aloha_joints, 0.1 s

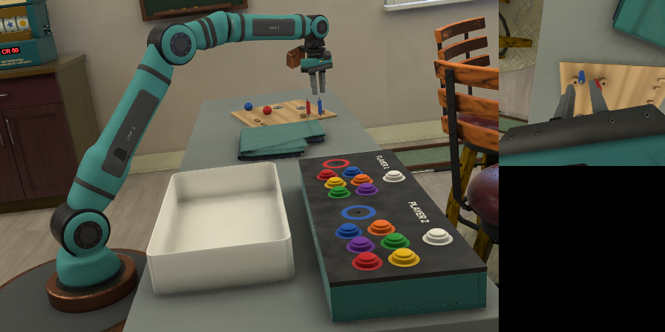R joints -25 35 63 0 82 -89, 901 399 844, 0 0 -100, -91 -41 1, 25. Base. Camera 393 -1473 1238, 11 94 -32, 98 -16 -12
[-0.444, 0.609, 1.095, -0.003, 1.438, -1.552, 0.23, 0.000, 0.000, 0.000]

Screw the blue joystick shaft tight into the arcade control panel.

[-0.444, 0.609, 1.103, -0.003, 1.430, -1.552, 0.23, 0.000, 0.000, 0.000]
